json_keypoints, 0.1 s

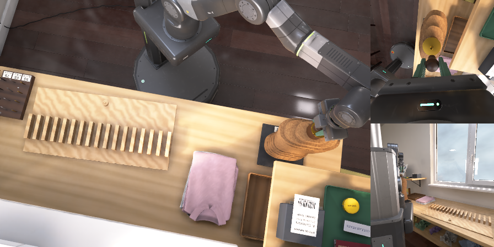R 718 16 482, -1 0 -100, 85 -53 -1, 32. Base. Camera 623 -439 1478, -16 14 -98, 62 78 1
{"arm": {"points": [718.7, 15.3, 602.4, 695.9, 29.2, 482.5, 740.2, 1.8, 482.2]}, "base": [0.0, 0.0, 0.000]}

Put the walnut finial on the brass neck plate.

{"arm": {"points": [732.5, 34.4, 599.4, 722.9, 39.3, 479.5, 740.5, 29.8, 479.4]}, "base": [-0.1, -0.1, 0.000]}
